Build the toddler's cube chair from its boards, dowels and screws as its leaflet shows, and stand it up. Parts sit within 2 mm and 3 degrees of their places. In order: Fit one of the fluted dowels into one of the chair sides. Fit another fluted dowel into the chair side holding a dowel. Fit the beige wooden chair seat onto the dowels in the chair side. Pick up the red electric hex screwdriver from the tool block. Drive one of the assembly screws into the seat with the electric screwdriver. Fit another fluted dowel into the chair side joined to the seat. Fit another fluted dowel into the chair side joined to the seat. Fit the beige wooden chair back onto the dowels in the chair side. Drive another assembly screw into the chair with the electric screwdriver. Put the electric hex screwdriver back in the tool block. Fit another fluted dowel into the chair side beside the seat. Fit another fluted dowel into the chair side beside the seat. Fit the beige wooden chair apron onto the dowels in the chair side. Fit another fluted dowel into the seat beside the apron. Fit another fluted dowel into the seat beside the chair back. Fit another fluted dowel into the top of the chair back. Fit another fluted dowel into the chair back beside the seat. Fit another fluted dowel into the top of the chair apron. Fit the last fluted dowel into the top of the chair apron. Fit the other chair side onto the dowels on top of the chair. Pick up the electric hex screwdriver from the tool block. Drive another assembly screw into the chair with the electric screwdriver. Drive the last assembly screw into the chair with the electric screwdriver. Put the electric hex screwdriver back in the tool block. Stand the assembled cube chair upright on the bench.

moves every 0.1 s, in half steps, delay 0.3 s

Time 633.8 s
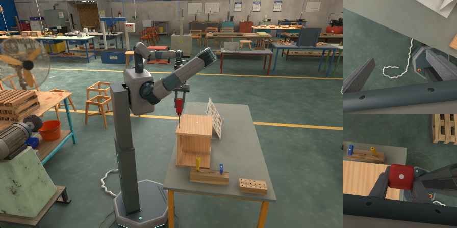C526 R512688646490586451402500521042e554588614 L517693818500600500537500407128e434633835

R498516495
R498516495
R498516495
R498516495
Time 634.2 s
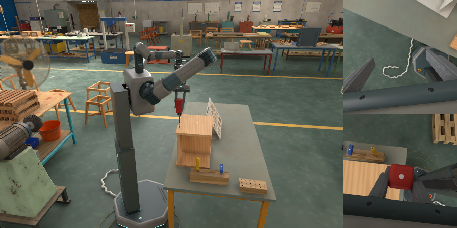C526 R513689646489586450402500521042e554588614 L517693818500600500537500407128e435633835

R498516495
R498516495
R498516495
R498516495
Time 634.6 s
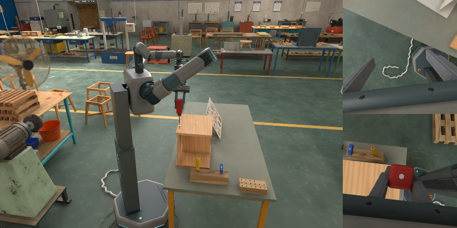C526 R513690646490586450402500521042e555588615 L517693818500600500537500407128e435633835

R498516495
R498516495
R498516495
R498516495
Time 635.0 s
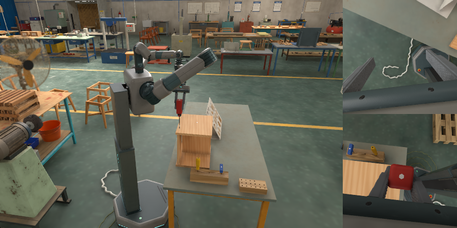C526 R513690646490586451402500521042e555589615 L517693818500600500537500407128e435633835

R498516495
R498516495
R498516495
R498516495
